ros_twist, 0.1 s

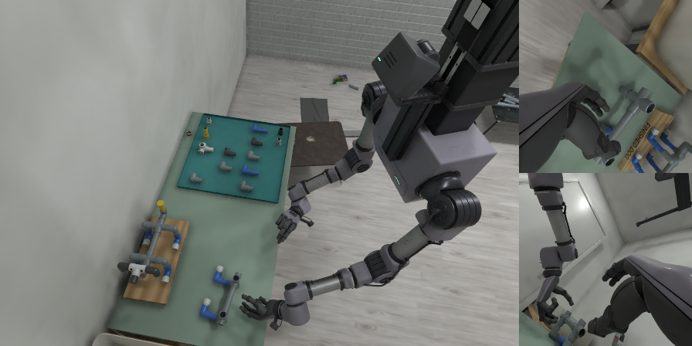R 410 -4 137, 75 62 -23, 8 26 96, 73, tips 15 3 125, 25 91 126, 5 91 126, -11 40 66, -27 38 59. L 602 191 92, 73 -68 -7, -11 -21 97, 55, tips 15 -11 125, 24 -81 126, 5 -82 125, -11 -40 66, -27 -37 59. Base. Camera 669 529 1428, -16 -55 -82, -97 24 3

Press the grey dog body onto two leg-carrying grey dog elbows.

right_twist: {linear: {x: 0.000, y: 0.000, z: 0.000}, angular: {x: 0.00, y: 0.00, z: 0.00}}
right_gripper: {position: 0.073}
right_thumb: {thumb_x: 0.000, thumb_y: 0.000, thumb_z: 0.000}
right_index: {index_x: 0.000, index_y: 0.000, index_z: 0.000}
right_middle: {middle_x: 0.000, middle_y: 0.000, middle_z: 0.000}
right_ring: {ring_x: 0.000, ring_y: 0.000, ring_z: 0.000}
right_little: {little_x: 0.000, little_y: 0.000, little_z: 0.000}
left_twist: {linear: {x: 0.013, y: -0.015, z: 0.049}, angular: {x: 0.84, y: -0.42, z: -0.74}}
left_gripper: {position: 0.056}
left_thumb: {thumb_x: 0.000, thumb_y: 0.000, thumb_z: 0.000}
left_index: {index_x: 0.000, index_y: 0.000, index_z: 0.000}
left_middle: {middle_x: 0.000, middle_y: 0.000, middle_z: 0.000}
left_ring: {ring_x: 0.000, ring_y: 0.000, ring_z: 0.000}
left_little: {little_x: 0.000, little_y: 0.000, little_z: 0.000}
cmd_vel: {linear: {x: 0.000, y: 0.000}, angular: {z: 0.00}}
